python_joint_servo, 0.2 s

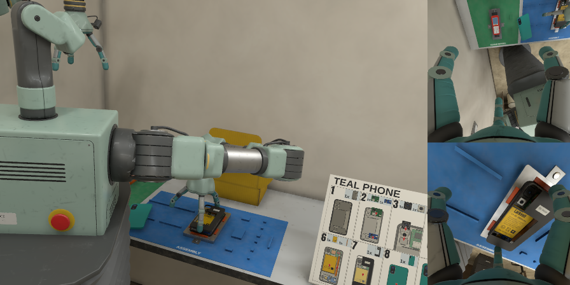R joints 67 68 -82 119 -131 93 -44, 398 -337 35, 3 7 -100, -40 -91 -8, 142, tips 0 -90 142, 82 45 140, -82 45 140. L joints 135 11 -99 65 -101 137 -84, 466 46 494, 0 0 -100, 0 -100 0, 142, tips 0 82 147, 71 -41 147, -71 -41 147. Torso joints 355. Base. Camera -669 -278 666, 94 -9 -33, -7 -100 7
right.servo_j([1.164, 1.194, -1.428, 2.071, -2.282, 1.627, -0.765])
right.gripper.move(0.142)
right.move_thumb(0.000, -0.090, 0.142)
right.move_index(0.082, 0.045, 0.140)
right.move_middle(-0.082, 0.045, 0.140)
left.servo_j([2.351, 0.185, -1.730, 1.141, -1.770, 2.397, -1.472])
left.gripper.move(0.142)
left.move_thumb(0.000, 0.082, 0.147)
left.move_index(0.071, -0.041, 0.147)
left.move_middle(-0.071, -0.041, 0.147)
torso.move(0.355)
base.move(0.000, 0.000, 0.000)

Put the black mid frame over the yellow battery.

right.servo_j([1.151, 1.194, -1.426, 2.063, -2.278, 1.609, -0.764])
right.move_index(0.074, 0.043, 0.144)
right.move_middle(-0.075, 0.044, 0.143)
